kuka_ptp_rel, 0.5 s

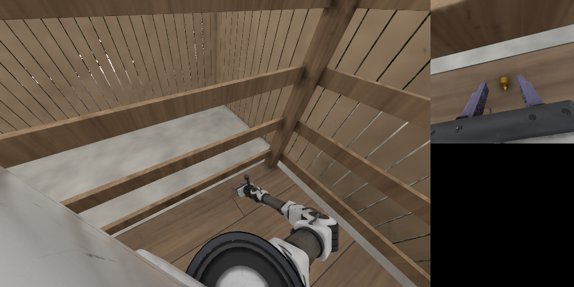R joints 46 64 -133 76 -36 2 -78, 758 85 91, 43 56 -71, 79 -61 0, 55. Torso joints 211. Base. Camera 244 33 1005, 64 28 -71, 40 -92 0

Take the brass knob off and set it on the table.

PTP_REL {A1 0.12, A2 -9.42, A3 5.01, A4 -9.49, A5 32.63, A6 2.94, A7 -39.45}
GRIP(43.1)
